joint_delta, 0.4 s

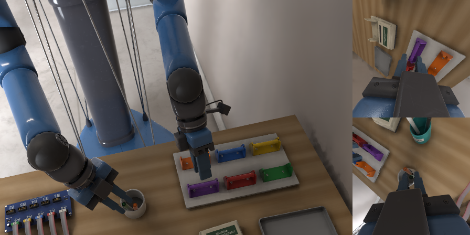R joints -8 2 89 25 -69 -28, 514 -68 77, 31 44 -84, 55 -80 -22, 18. L joints -14 -4 98 -8 -66 -74, 511 136 85, 49 1 -87, -87 0 -49, 26. Torso joints 832. Camera 849 -59 833, -55 21 -81, 37 93 -1

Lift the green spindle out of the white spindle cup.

R498500496500504500482 L505498507513496500500
